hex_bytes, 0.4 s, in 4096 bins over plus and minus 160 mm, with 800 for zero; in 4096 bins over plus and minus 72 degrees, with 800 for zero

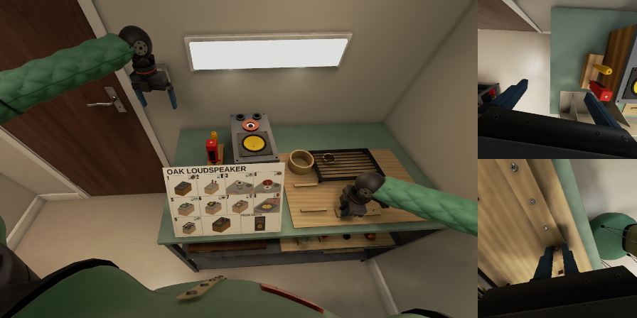R 434 747 326, 0 100 0, -14 0 -99, 19. L -303 425 613, 0 100 0, 99 0 -13, 110. Base. Camera 781, 0 78 63, 100 0 0

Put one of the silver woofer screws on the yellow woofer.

800800800800800800FFF800800800800800800000800800800
